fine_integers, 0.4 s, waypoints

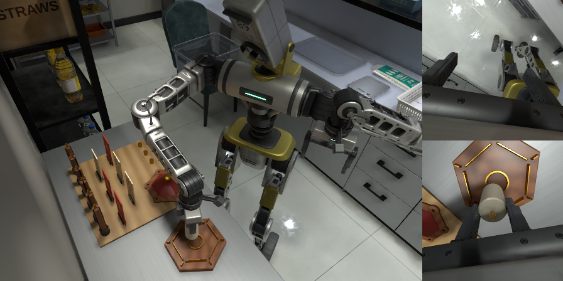R 475 -32 130, -1 -1 -100, 77 64 -1, 43. L 220 271 354, 0 0 -100, 0 -100 0, 110. Base. Camera 925 259 1010, -65 -33 -69, -48 88 3
47454,-3229,13039,-13306,-28416,132,4276,22050,27095,35435,-31413,-20,-3,11000,0,0,0

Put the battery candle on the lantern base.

47711,-1724,11582,-13301,-28459,40,3889,22015,27073,35407,-31418,-19,2,11000,-8,-5,1
